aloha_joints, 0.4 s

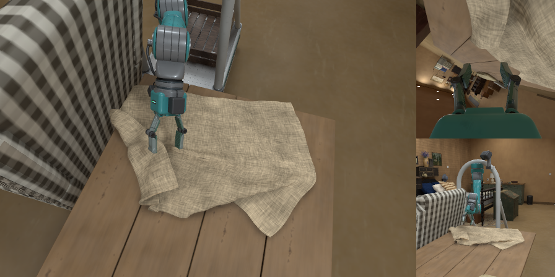R joints -22 38 83 -9 -78 -30, 1083 271 941, 69 11 -71, -58 68 -45, 60. Camera 1294 416 1463, -44 -9 -89, -27 96 4
[-0.376, 0.670, 1.454, -0.155, -1.357, -0.517, 0.62]

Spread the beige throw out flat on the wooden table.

[-0.375, 0.714, 1.347, -0.163, -1.335, -1.093, 0.62]
